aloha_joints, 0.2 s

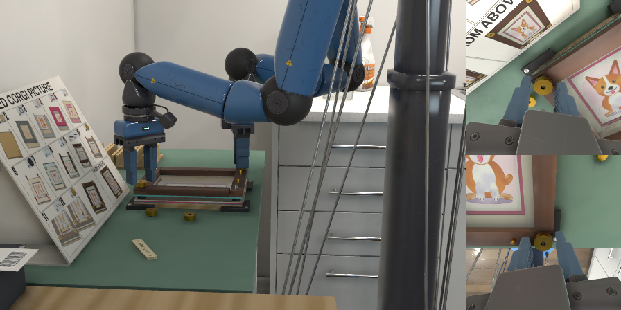R joints -37 -21 124 0 -103 27, 258 -78 64, 0 0 -100, 18 -98 0, 34. L joints -20 8 96 0 -104 -28, 460 80 65, 0 0 -100, -73 -68 0, 35. Torso joints 739. Base. Camera 176 1348 418, 7 -97 -23, -100 -7 0
[-0.344, 0.137, 1.672, -0.003, -1.809, -0.481, 0.37, -0.653, -0.358, 2.161, 0.005, -1.803, 0.469, 0.36, 0.739, 0.000, 0.000, 0.000]

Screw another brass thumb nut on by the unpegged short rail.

[-0.320, 0.113, 1.748, 0.002, -1.859, -0.521, 0.42, -0.594, -0.349, 2.214, 0.001, -1.868, 0.396, 0.45, 0.739, 0.000, 0.000, 0.000]
